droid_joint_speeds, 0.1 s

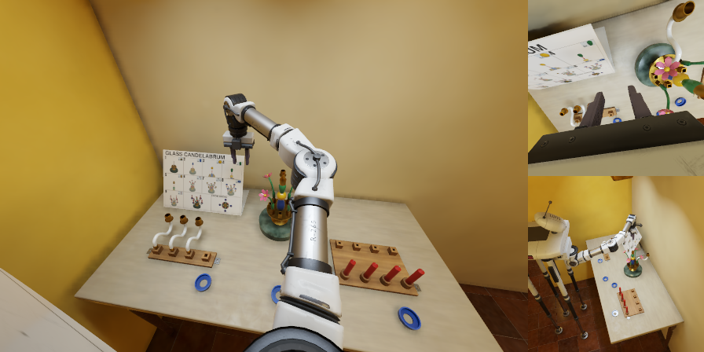R joints -2 103 -87 59 -80 100 -131, 782 348 1087, 0 0 -100, 24 -97 0, 42. Torso joints 681. Base. Camera 250 32 1486, 73 29 -62, 37 -93 0

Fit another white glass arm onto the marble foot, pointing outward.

[-0.01, -0.01, 0.00, -0.02, 0.00, 0.00, -0.02, 0.61, 0.000, -0.125, 0.168, -0.01]
